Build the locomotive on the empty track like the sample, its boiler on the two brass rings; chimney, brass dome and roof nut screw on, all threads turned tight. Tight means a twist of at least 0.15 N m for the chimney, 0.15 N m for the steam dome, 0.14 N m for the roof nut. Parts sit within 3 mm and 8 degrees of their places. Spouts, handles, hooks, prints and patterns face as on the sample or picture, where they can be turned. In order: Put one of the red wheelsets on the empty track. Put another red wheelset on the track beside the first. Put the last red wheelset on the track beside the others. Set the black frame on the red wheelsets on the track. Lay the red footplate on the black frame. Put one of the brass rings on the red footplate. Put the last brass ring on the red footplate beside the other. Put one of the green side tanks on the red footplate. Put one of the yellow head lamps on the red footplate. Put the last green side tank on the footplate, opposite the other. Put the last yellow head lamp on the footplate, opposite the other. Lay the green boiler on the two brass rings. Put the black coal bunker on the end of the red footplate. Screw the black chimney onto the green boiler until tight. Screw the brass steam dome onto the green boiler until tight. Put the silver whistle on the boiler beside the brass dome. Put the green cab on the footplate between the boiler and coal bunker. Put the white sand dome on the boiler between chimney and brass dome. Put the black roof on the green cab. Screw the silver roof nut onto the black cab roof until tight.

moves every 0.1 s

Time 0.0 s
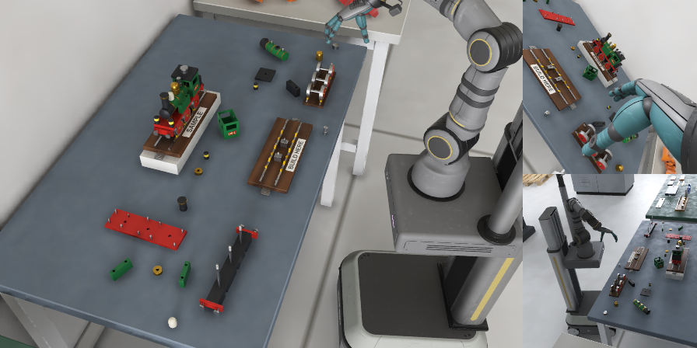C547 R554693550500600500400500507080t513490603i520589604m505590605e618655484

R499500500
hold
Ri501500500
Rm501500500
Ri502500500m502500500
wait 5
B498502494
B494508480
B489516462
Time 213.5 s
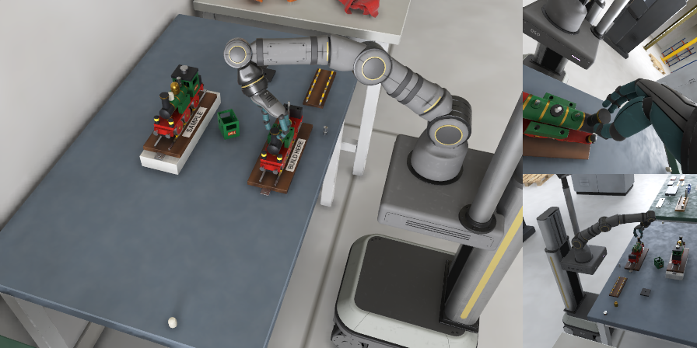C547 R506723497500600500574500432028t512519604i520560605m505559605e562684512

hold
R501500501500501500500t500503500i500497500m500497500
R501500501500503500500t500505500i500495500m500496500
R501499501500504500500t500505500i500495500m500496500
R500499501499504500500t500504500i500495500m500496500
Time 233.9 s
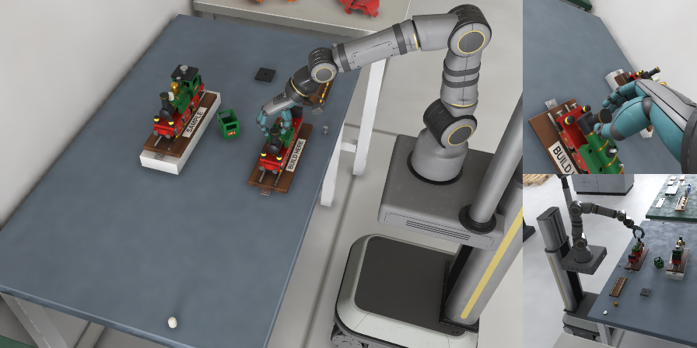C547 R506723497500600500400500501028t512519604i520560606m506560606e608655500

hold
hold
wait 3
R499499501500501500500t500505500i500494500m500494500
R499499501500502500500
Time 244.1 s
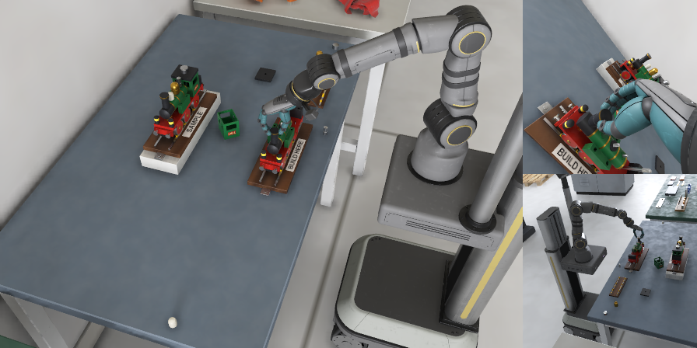C547 R506724496500600500403500525015t510525604i520552605m505555605e607655500

R500500502500527500500t506524490
R500500502500526500500
R500500503500519500500t509524490m498486494
R500500503500512500500
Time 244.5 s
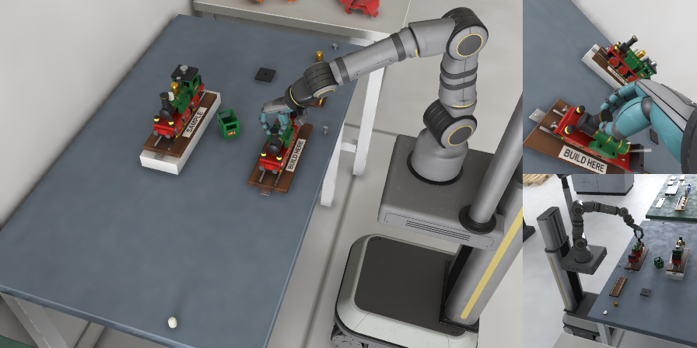C547 R506724496500600500413500549015t506526603i520551605m506555605e605656498

Rt512524491
hold
Rt513524491
hold
R501500502500497500500t507512497i499495499m500493498
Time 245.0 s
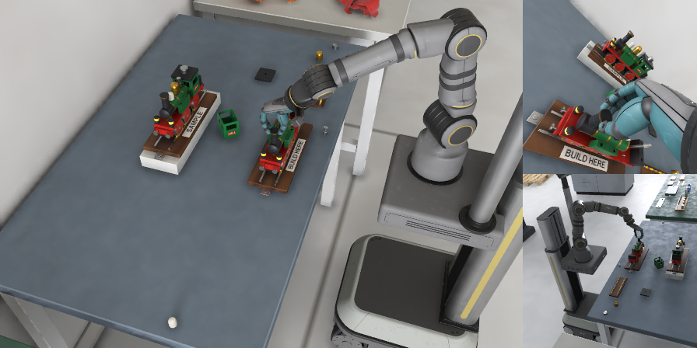C547 R506724496500600500415500553015t507525603i520551605m505555605e604656498

R501500502500490500500t499500500i500499500m500500501
R501499502500488500500t500499500i500501500m500501500
Rt500499500i499501500m500502500
R500497502500495499500t500499499i499502499m500502499
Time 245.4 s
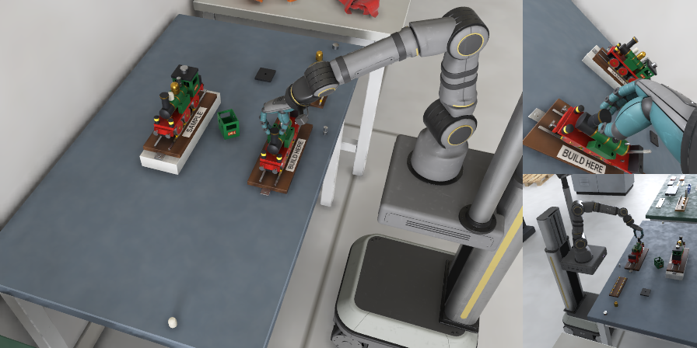C547 R506723497500600500411500545019t507523604i521553605m505556606e605656499

R500493501t500498499i500502499m500503499
R500490501t502495500i500505500m500504500
R500489501t504496501i499506500m500502500
R500491501t504498501i499504500m501501500
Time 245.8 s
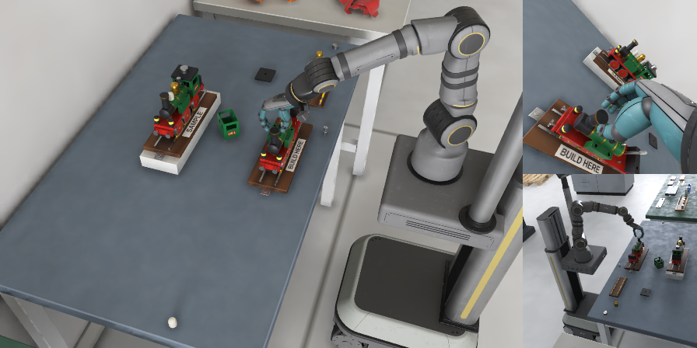C547 R506721497500600500410500543027t509519604i520558605m505560605e606655499

Rt503499501i500501500
hold
Rt501500500
hold
hold
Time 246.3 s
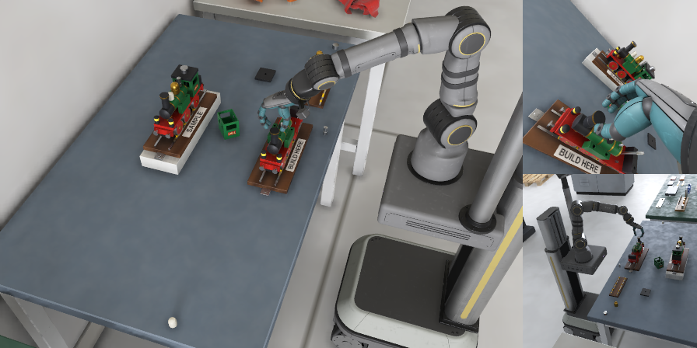C547 R506720497500600500410500543028t512519604i520559605m506560605e606655499

R500490501t501497500i500503500m500503500
R501482504
R505481518500501500500
R511488536500502500500
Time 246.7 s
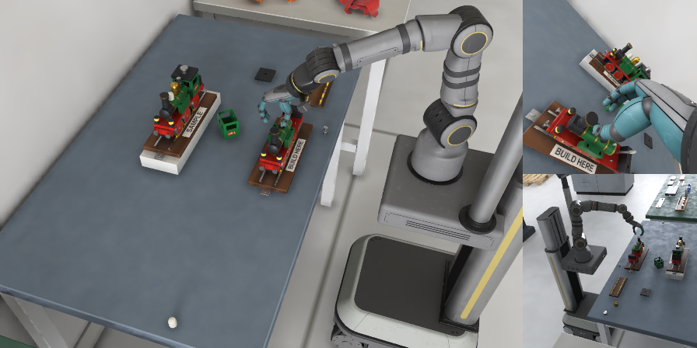C547 R507715499500600500410500544033t513516604i520562605m506563605e608655499

R516500553500505500500
R519509562500507500500
R521515567500509500500
R521517568500510500500
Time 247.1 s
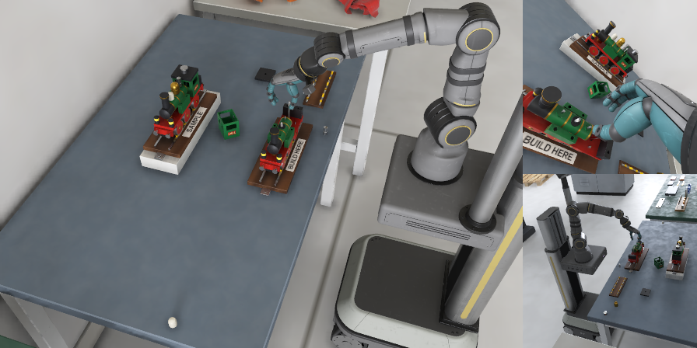C547 R512718518500600500413500550034t513516604i520562605m506563605e613655502

R522518569500511500500
R522517569500512500500
R522518569500512500500
R521518569500512500500
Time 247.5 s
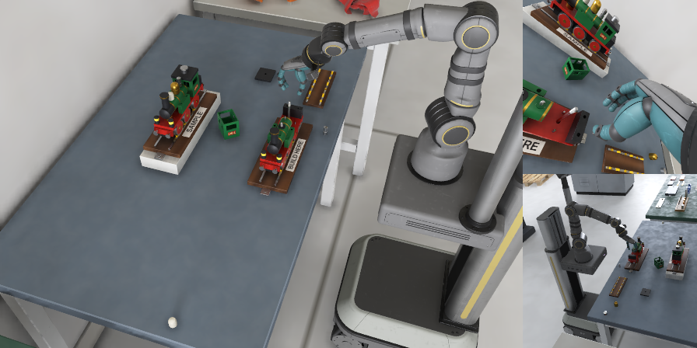C547 R519723540500600500420500561034t513516604i520562605m506563605e614655503

R521518569500511500500
R521518569501511500500
R522518569501511500500
R522518569501512500500
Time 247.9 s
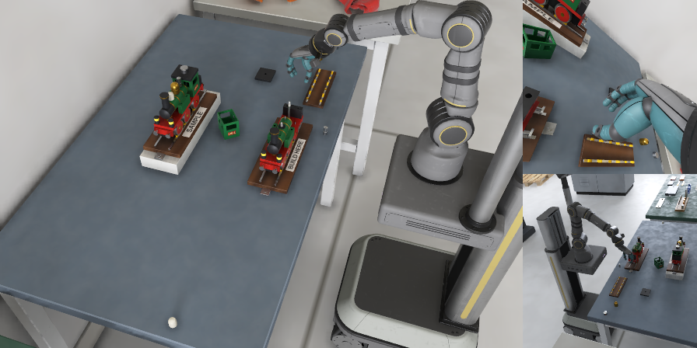C547 R526729561500600500428500570034t513516604i520562605m506563605e609655505

R522517569500512500500
R521517569500512500500
R521518569500511500500
R522518569501511500500
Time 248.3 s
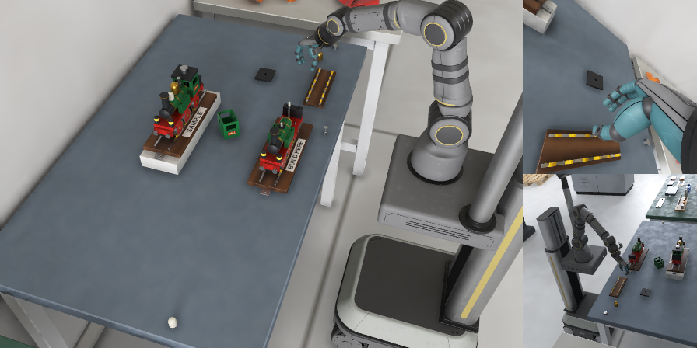C547 R533735583500600499438501578034t513516604i520562605m506563605e600657509

R522518569501511500500
R522518569501511500500e471518531
R521518569501511500500
R522518568501511500500
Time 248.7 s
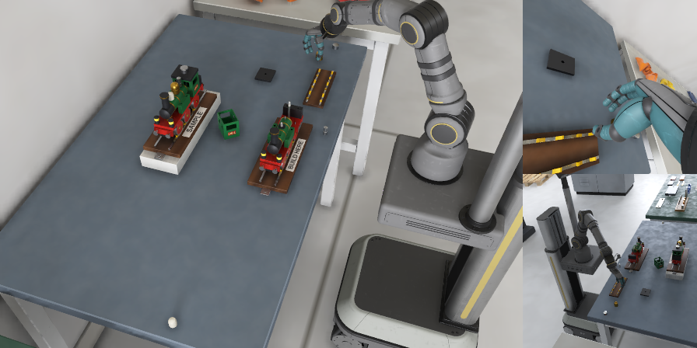C547 R539740602500600500446501584034t513516604i520562605m506563605e590663519

R521518567500510500500
R521518563500508500500
R516519550
R511520534
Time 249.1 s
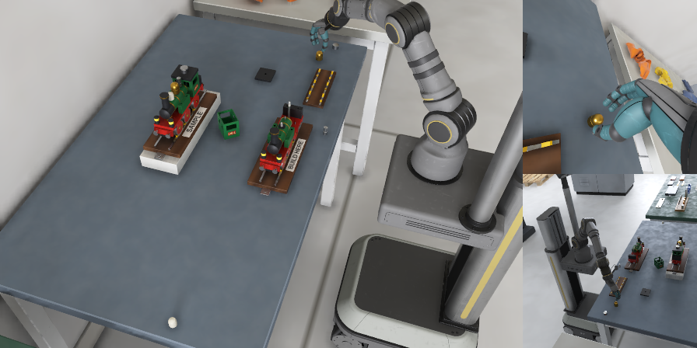C547 R545746622501600499455501589034t513516604i520562605m506563605e585671532

R505515518501501501500
hold
hold
hold
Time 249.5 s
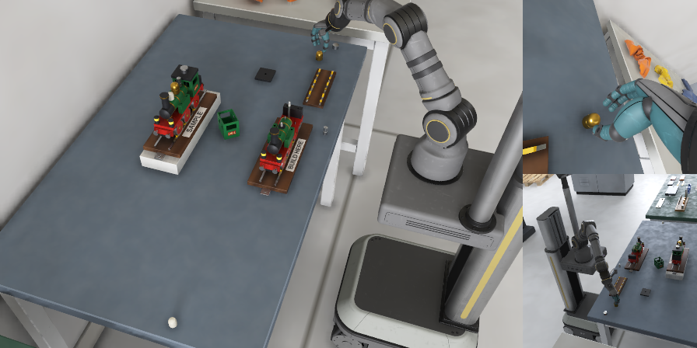C547 R547749627500600500455500589034t513516604i520562605m506563605e585674536

hold
hold
hold
R499500499
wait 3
R500506500
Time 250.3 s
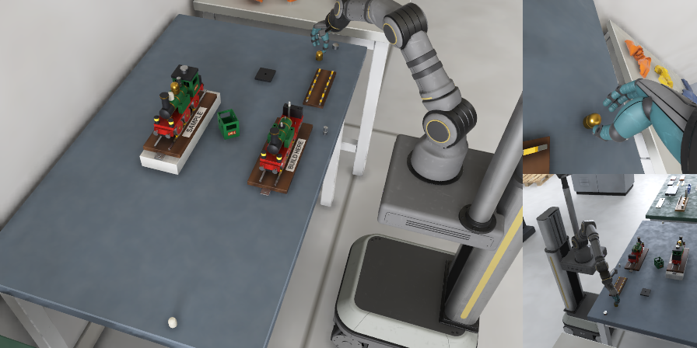C547 R546749627500600500455500589034t513516604i520562605m506563605e585674536

R500512499
R500516499
R500517500
R500515500
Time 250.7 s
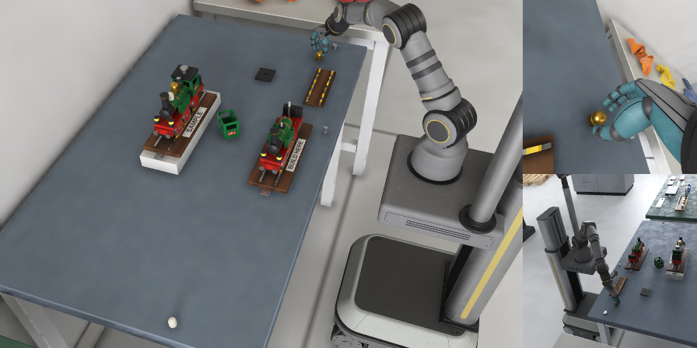C547 R547754626500600500456500590034t513516604i520562605m506563605e585675537

R500513500
R500508500
hold
hold
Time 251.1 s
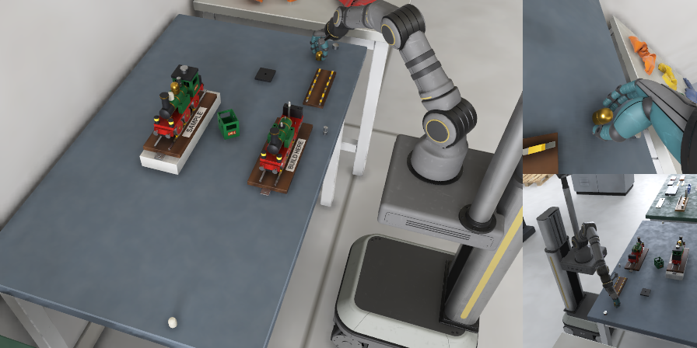C547 R547757626500600500455500589034t513516604i520562605m506563605e585676538

hold
hold
Rt500505500i500496500m500495500
R499501500
Rt500505500i500496500m500495500
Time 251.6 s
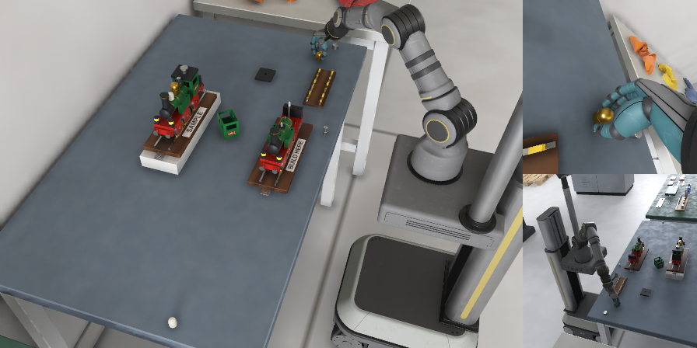C547 R546757626500600500455500590026t513520604i520559605m506559605e585676538

Rt500504500i500496500m500495500
Rt500504500i500496500m500495500
Ri500496500m500495500
Rt500501500i500496500m499500500
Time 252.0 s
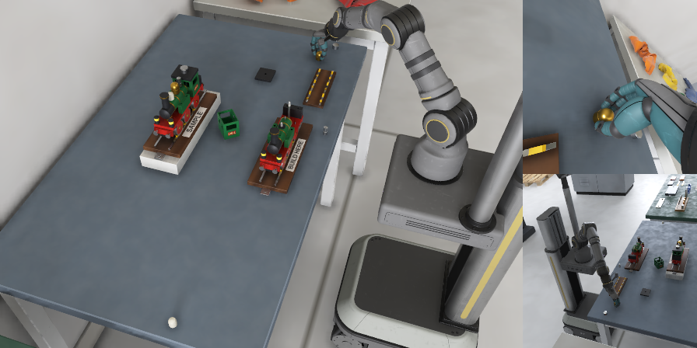C547 R546757626500600500455500590019t513523604i521555605m506555606e585676538

Rt500499500i500496500
Ri499496500m500501499
Rt500505499i499499500m500496499
Rt501511498i499498499m500494499
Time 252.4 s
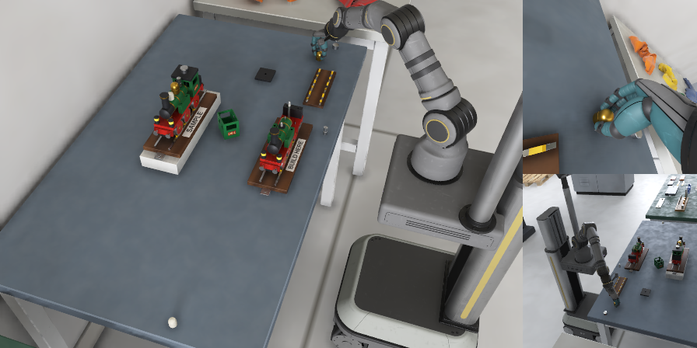C547 R546757626500600500455500589018t513522604i520553605m505554605e585676538

R500498500t501508498i500500499m500496499
R501489499t501508498i500498499
R502479497500499499500t500508498i499497499m500496498
R506471491500493499500t500508498i499496499m500495498
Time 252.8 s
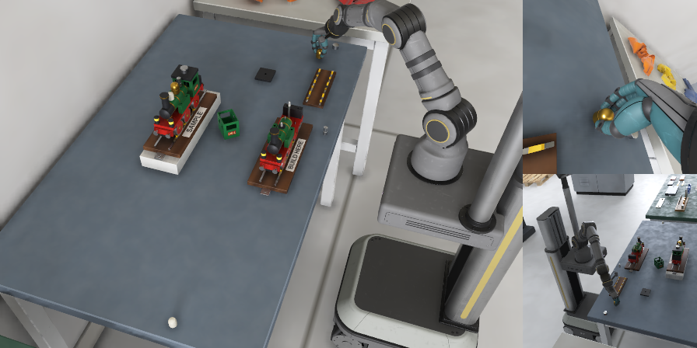C547 R547754626500600500455500589017t513524604i520554605m505554605e585675537

R509469485500486500500
R511471482500480500500t500510498i499495499m500494498
R511474481500477500500t500511497m500493498
R510475482500475500500t500513496i499494498m500493497
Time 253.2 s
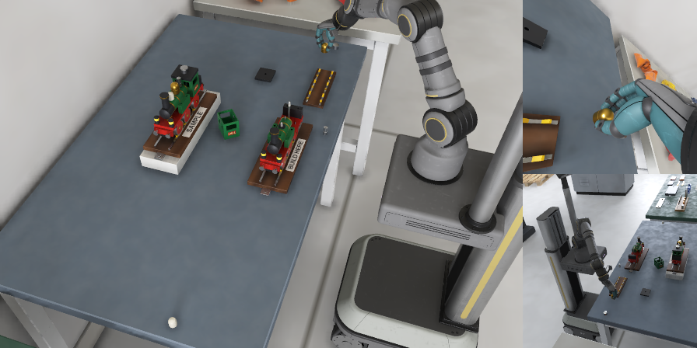C547 R550745620500600500438500578017t513524604i520553605m505554605e593669534

R510476482500474500500
R510476482500474500500
R510477482500474500500
R510477482500475500500
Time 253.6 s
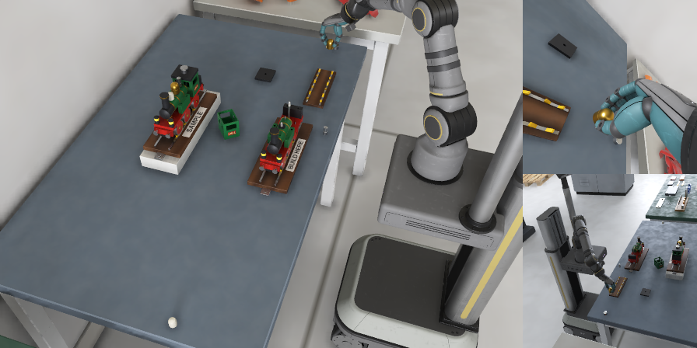C547 R553738615500600501418500558016t513524604i520553605m505554605e601665533

R510477482499475500500
R510477482499475500500
R510477483499475500500
R510477483500475500500
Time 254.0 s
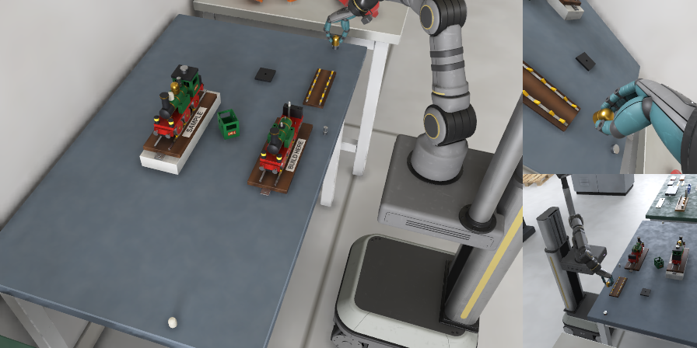C547 R556731610500600500407500536016t513524604i520553605m505554605e605664531

R510477483500475500500
R510477482500474500500
R510477482499474500500
R510477482499475500500
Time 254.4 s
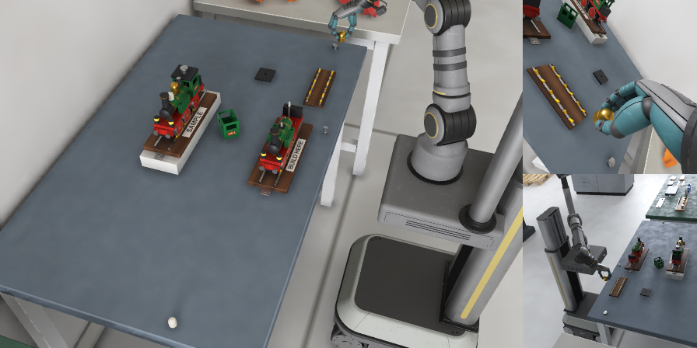C547 R560723603500600501400500506016t513524604i520553605m505554605e607663531

R510477482499476500500
R509478483500480500500
R509481485500486500500
R506486490500492500500
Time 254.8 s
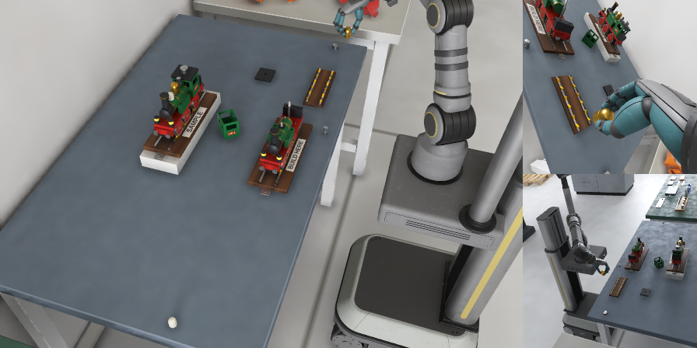C547 R563717598500600501401500485016t513524604i520553605m505554605e608662530

hold
hold
hold
hold
hold
